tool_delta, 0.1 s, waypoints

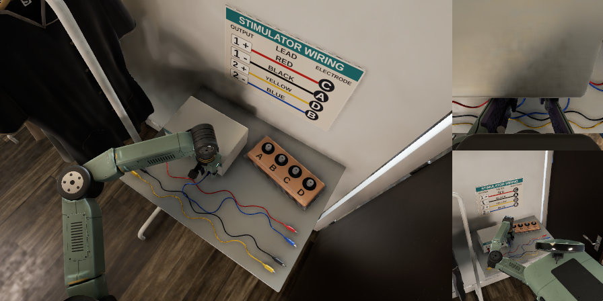R -58 965 382, 0 100 0, 83 0 -56, 28. Base. Camera 1020, 0 90 43, 100 0 0

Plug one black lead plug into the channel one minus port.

R500500490500500498500 B500499500
